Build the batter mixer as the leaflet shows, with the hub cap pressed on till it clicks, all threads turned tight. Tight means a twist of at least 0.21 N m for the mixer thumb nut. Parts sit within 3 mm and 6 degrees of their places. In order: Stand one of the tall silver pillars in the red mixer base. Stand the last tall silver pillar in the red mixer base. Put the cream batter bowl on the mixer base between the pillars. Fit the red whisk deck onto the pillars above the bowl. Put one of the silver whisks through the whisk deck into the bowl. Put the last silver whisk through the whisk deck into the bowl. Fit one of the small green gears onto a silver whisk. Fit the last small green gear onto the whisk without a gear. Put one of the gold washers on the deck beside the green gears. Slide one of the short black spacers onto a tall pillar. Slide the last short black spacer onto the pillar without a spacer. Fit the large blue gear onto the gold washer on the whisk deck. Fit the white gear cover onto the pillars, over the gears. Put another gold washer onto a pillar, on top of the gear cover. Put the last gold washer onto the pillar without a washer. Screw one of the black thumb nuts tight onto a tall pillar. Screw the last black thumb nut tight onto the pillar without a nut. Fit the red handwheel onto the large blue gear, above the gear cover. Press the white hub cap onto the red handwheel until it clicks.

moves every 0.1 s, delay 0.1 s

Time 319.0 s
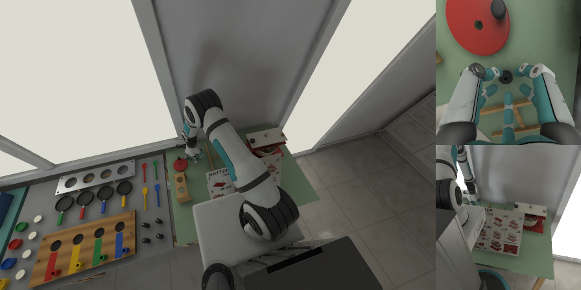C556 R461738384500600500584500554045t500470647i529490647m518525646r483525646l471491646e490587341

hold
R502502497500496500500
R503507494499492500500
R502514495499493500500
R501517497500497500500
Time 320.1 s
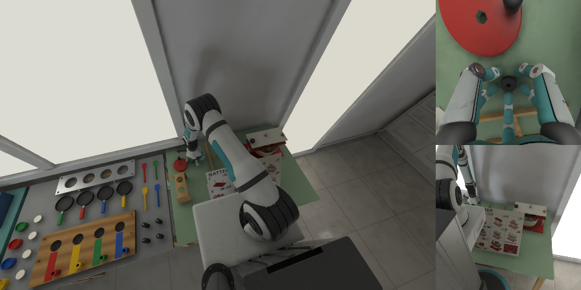C556 R461745383500600500580500560044t500471647i528490647m518525647r483525647l471491646e489592342

Ri495502500m497496500r503496500l505501500
Rt500506500i495502500m496495500r504495500l506502500
Rt500506500i495502500m497495500r504495500l506502500
Rt500506500i494502500m497495500r503495500l505502500
Rt500506499i494502499m496495499r504494499l506502499
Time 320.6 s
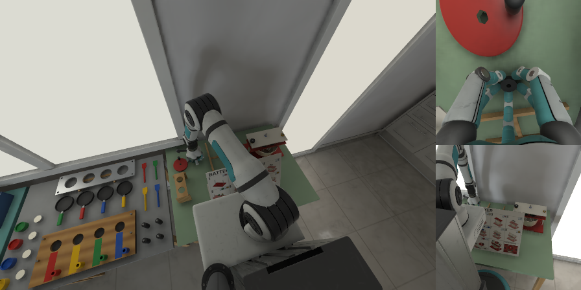C556 R461745383500600500579500561029t500479647i521493647m514519647r487518648l478493647e489592342

Rt500503499i496501498m498497498r503496498l504501498
Rt500506496i491503495m494492495r506492494l509503495
Rt500510494i486504492m491487492r509487491l514504492
R502494500t500512493i484505491m490486491r510486490l516505491
R502485500t500511494r510487491l515505492
R505473500500498500500r510487492
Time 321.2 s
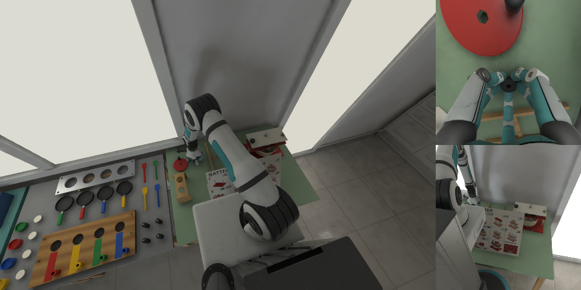C556 R462743383500600500579500561025t500481646i520494647m513517647r488517646l480493646e489590342

R509462501500495500500i485504492m490488492
R517457503500491500500
R525458504500487500500
R533462504500482500500
R539465506500477500500
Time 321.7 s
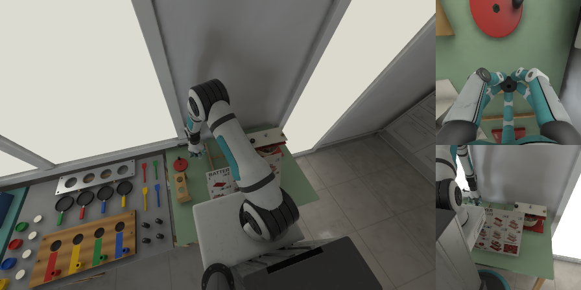C556 R470724384500600500568500573025t500481646i520494646m513517647r488517647l480493646e498572338

R545470507500474500500
R549475508499472500500
R551479508499470500500
R552482508500469500500
R553484508500469499500
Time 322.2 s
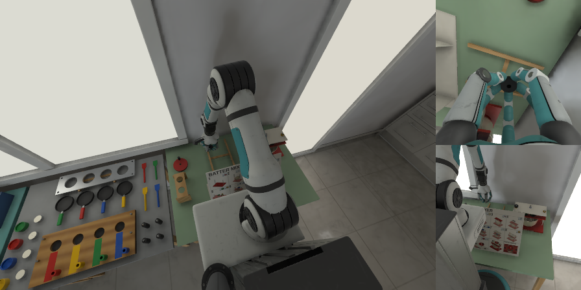C556 R494710388499600500524501597025t500481646i520494646m513517647r488517647l480493646e515560336

R553486508500469499500
R553487509500468500500
R554487508500468500500
R554486509501468499500m489488492l514506493
R553486508501469499500
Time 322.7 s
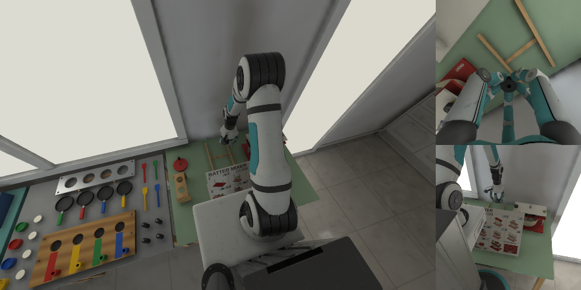C556 R522703393499600500467500595025t500481646i520494646m513517647r488517647l480493646e530556335

R553486508500469500500
R553486509500468500500
R553487509500468499500
R553487508500469499500
R553486508501469499500
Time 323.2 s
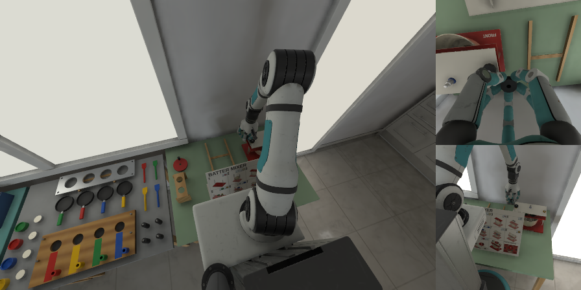C556 R550696398499600500421500561025t500481646i520494646m513517647r488517647l480494646e544554334

R553486508501468500500
R553487508500468499500
R553487508500469499500
R552486508500469499500
R552486508500468500500
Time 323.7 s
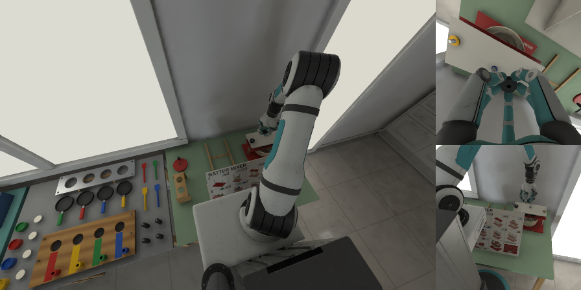C556 R578689402499600500400499508025t500481646i520494646m513517647r488517647l480494646e557556332

R551489508500469500500
R549493507501470499500
R543500506501474499500
R533509505500480499500
R521517503500487499500
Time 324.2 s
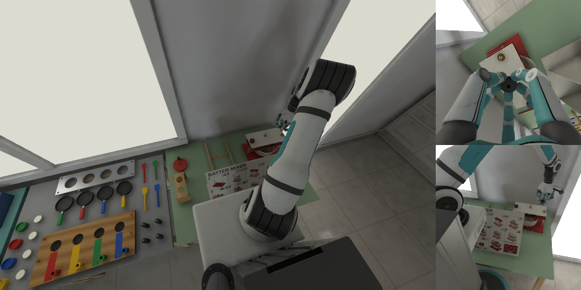C556 R603687406499600500410500457025t500481646i520494646m513517647r488517647l480494646e568563334

R511521501501493500500t500510495i484503492l514506492
R504517499501497500500
R501508499
R499501499
hold
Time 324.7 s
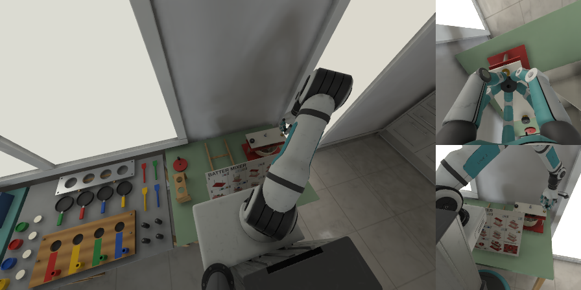C556 R608695407499600500414500449025t500481646i520494646m513517647r488517647l480494646e570568337

hold
hold
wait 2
R498499498
hold
hold
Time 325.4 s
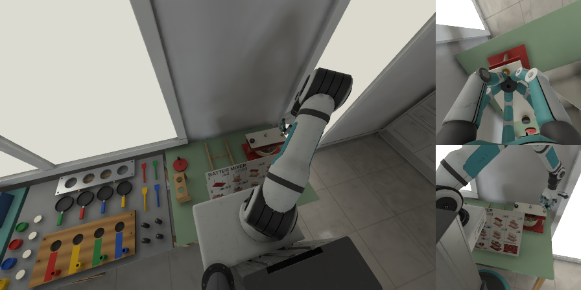C556 R608695407500600501414500449025t500481646i520494646m513517647r488517647l480494646e570568337

hold
R499500499
R499502500
R499503502500499500500
R499503502
R498504502
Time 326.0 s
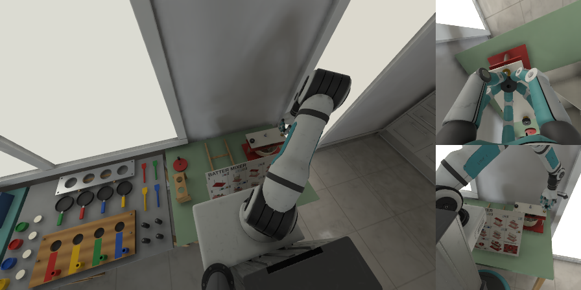C556 R607696408500600500415500448025t500481646i520494646m513517647r488517647l480494646e570569338

R498504501
R499504501
R500504500
R499505500m488488491r509487492
R499504500500499499500
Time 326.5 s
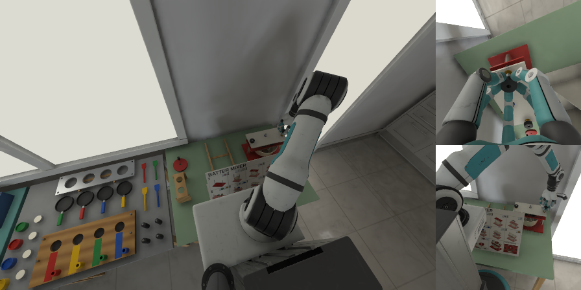C556 R607699409500600500415500448025t500481646i520494646m513517647r488517647l480494646e571572339

R499504499
R499505499
R499505499
R500504499
R500504499
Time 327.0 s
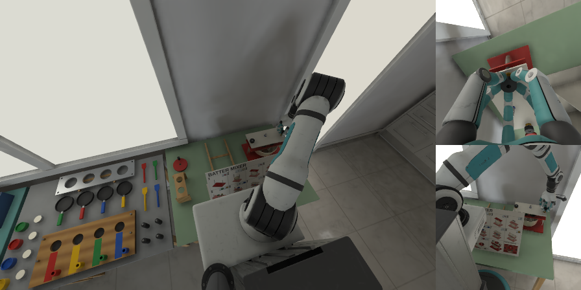C556 R607702409500600500415500447025t500481646i519494646m512518646r488517647l480494646e571574340

R499505499
R499505499
R499505499
R499504498
R499499499
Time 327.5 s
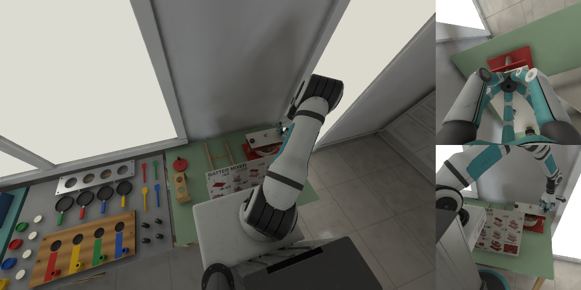C556 R607704410501600501415501447025t500481646i519494646m512517646r488517647l480494646e571575341

hold
hold
hold
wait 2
R500499498500507500500m489489492
R500499498500516500500
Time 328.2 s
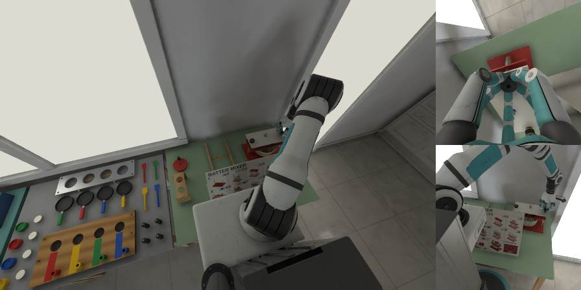C556 R607704410500600500413500450025t500481646i519494646m512517646r488517647l480494646e571575341

R499499498500531500500
R499499497501545500500
R499499497501551500500t500509495i486503492m489490493r509488493l513506493
R499499497500553500500
R499499497499553500500
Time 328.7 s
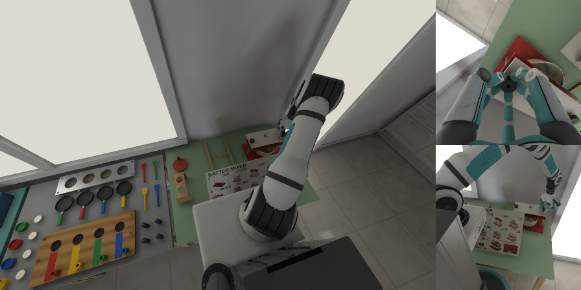C556 R607704409501600501403501526025t500481646i519494646m512518646r487517647l480494646e571574340

R499499497500553500500
R498499497500553500500
R498499497500553500500
R498499498500553501500
R498499498500553501500
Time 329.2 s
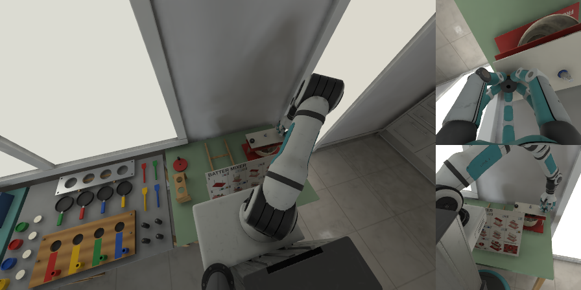C556 R607704409501600500467500594026t500481646i519494646m512518646r487517647l480494646e571574340

R498499498499553500500
R498499498499552500500
R497499498500552500500
R498499498500553500500
R498499498500553500500
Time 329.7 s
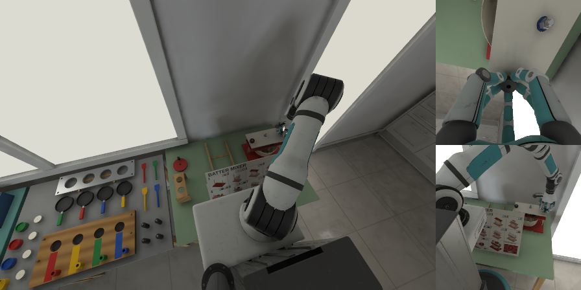C556 R606704409500600500559500581026t500481646i519494646m512518647r487518647l480494646e571575340

R498498499500553501500
R498498499500553501500
R498499499500553500500
R498498499500553500500
R498498499500553500500
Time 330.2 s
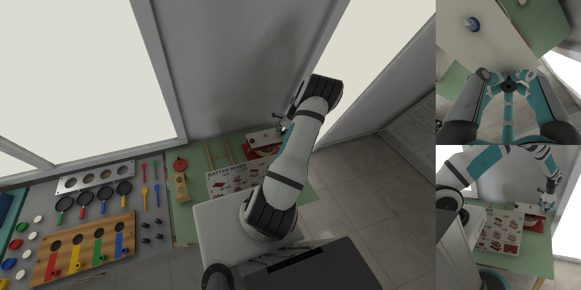C556 R606704409500600500600500497026t500481646i519494646m513518647r488518647l480494646e571575341

R498499499500553500500t500508496i486503493r509487492l513504493
R499498499500553500500
R499498499501553500500
R499498499501553500500
R499498499500553500500
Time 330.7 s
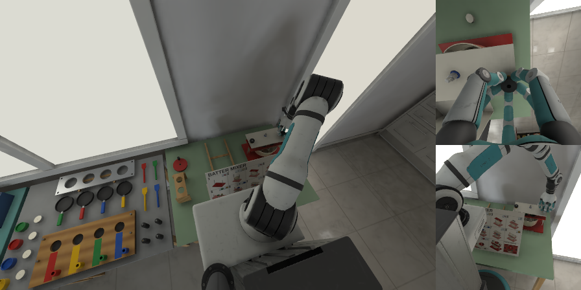C556 R607704409500600500554500416026t500481646i520494646m513518647r488517647l480494646e571575341

R499498499500553501500
R500498499500553500500
R500498499500549500500
R499498499501531500500
R499498499501512500500
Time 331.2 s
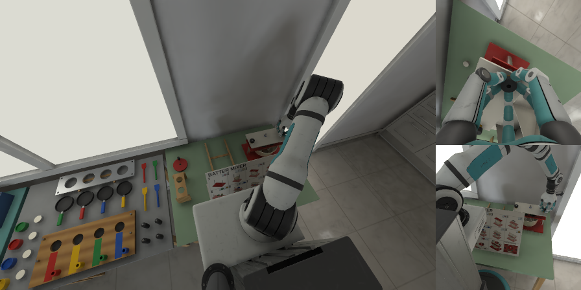C556 R607705409500600500472500404026t500481646i520494646m513518647r488517647l480494646e571575341

hold
hold
R499498499500499500500t500507497i490503495m492492495r506490495l510504495
Rt500502499i496501498m497497498r502497498l503501498
R499498499500498500500t500499500i500499500m500501500r500501500l499500500
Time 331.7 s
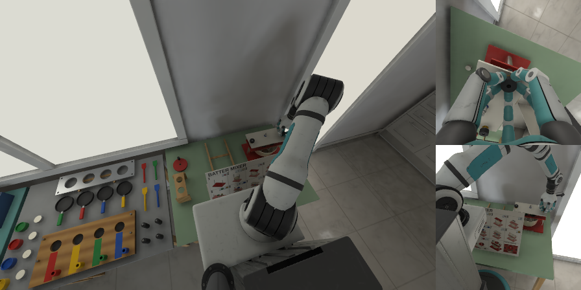C556 R607704410500600500471500404026t500480646i520494646m513518647r488517647l480493646e571575341

R499498499500496500500i501500500m500501500
R499499499500490500500t500499500m500501500r500501500
R499499499500481500500i500500499m500501500r500501500l499500500
R499499499501466500500t500497500i502498500m502502500r498502500l497499500
R500499499501453500500t500496499i503497499m503503499r498503499l496499499
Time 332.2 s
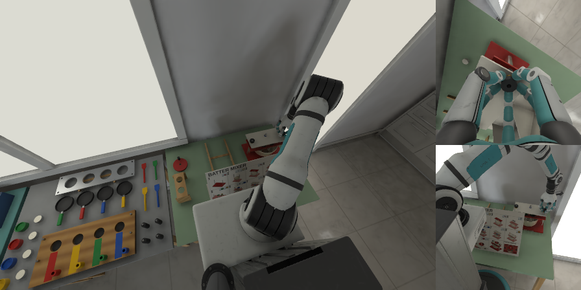C556 R607704410499600500501500400031t500478647i523493647m514520647r486519647l478493647e571575341

R500498499500447499500r498503500l497499500
R500498498500445499500t500498500i501500500m501501500r499502500
R499499499501445500500
R499499499500446500500t500499501i500500501
R500499498500446500500
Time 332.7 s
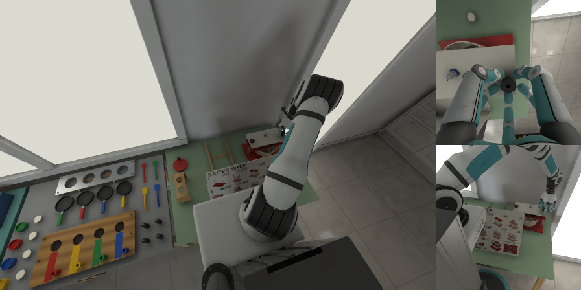C556 R607704410500600500584500446037t500474646i525492647m516522647r484522647l475492646e571575341

R500499499500445500500
R499499499501445500500
R499499499501445500500
R500498498500445500500
R500499498500446499500
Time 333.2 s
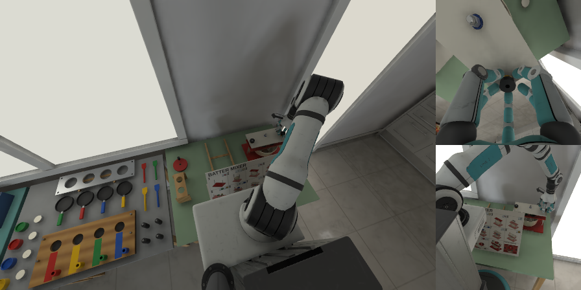C556 R607704410499600500590500543038t500474647i525491647m516522647r484522647l475492647e571575341

R499499499500446499500
R499499499500445500500
R499499499500445500500
R500499499501445500500
R499498499501445500500
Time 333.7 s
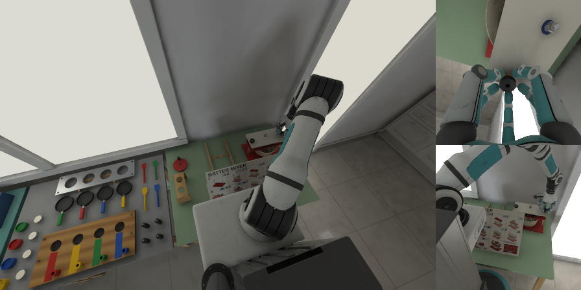C556 R607704410499600501512499599038t500474647i525491647m516522647r484522647l475492647e571575341

R499498499500446499500
R499499499500446499500
R500499499500445500500
R500499498500445500500
R500498498500445499500
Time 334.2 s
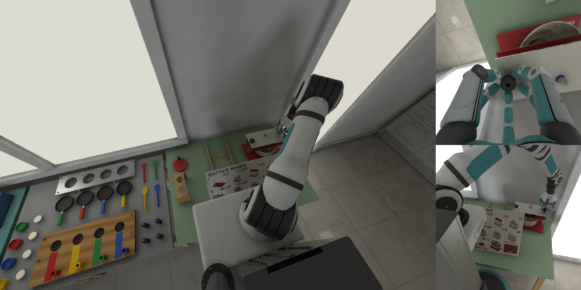C556 R607704410499600500423499564038t500474647i525491647m516522647r484522647l475492647e571575341

R499498499501446499500
R499499499501446500500
R499499499500445500500
R499499499500445500500
R499499499500445500500
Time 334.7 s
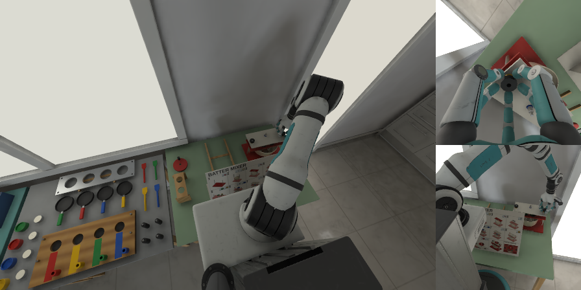C556 R607704410499600500405500469038t500474647i525491647m516522647r484522647l475492647e571575341

R500499498500448499500
R500498498500462499500
R499498497500479500500
R498498498500491500500
R499499498
